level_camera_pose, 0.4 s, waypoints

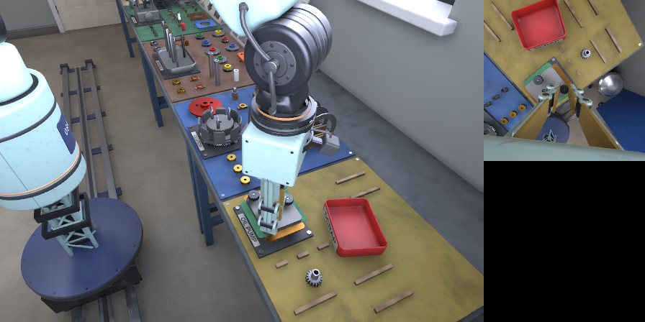R 59 496 360, 1 100 0, -37 0 -93, 23. Camera 584, 0 69 72, 100 0 0
R515624340501600500463500407023

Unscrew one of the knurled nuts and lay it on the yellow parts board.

R515624340500600500457500410038
